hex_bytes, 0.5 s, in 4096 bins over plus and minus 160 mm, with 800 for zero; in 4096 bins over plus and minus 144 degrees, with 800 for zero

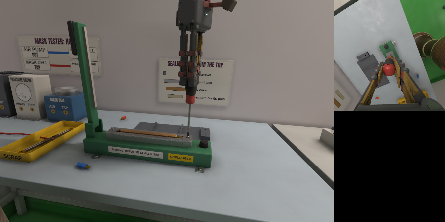R 68 50 489, 0 100 1, -57 1 -82, 31. Base. Camera 296, 1 29 96, 100 -3 0

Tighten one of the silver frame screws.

8268068028037FFB91FFF800800800
